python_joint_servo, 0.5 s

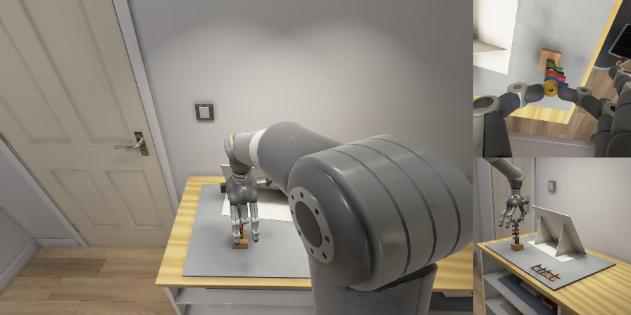R joints -50 13 -24 109 -13 70 165, 474 225 996, -2 -1 -100, -95 -32 2, 18, tips 0 -23 158, 30 95 176, 0 18 161, -30 94 176. Torso joints 690. Base. Camera 26 170 1575, 80 12 -59, 15 -99 0
arm.servo_j([-0.866, 0.231, -0.419, 1.909, -0.227, 1.224, 2.882])
arm.gripper.move(0.018)
arm.move_thumb(0.000, -0.023, 0.158)
arm.move_index(0.030, 0.095, 0.176)
arm.move_middle(0.000, 0.018, 0.161)
arm.move_ring(-0.030, 0.094, 0.176)
torso.move(0.690)
base.move(0.000, 0.000, 0.000)

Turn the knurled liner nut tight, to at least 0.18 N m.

arm.servo_j([-0.779, 0.223, -0.313, 1.908, -0.271, 1.220, 2.174])
arm.gripper.move(0.030)
arm.move_thumb(0.000, -0.028, 0.158)
arm.move_index(0.030, 0.115, 0.165)
arm.move_middle(0.000, 0.026, 0.161)
arm.move_ring(-0.030, 0.111, 0.167)
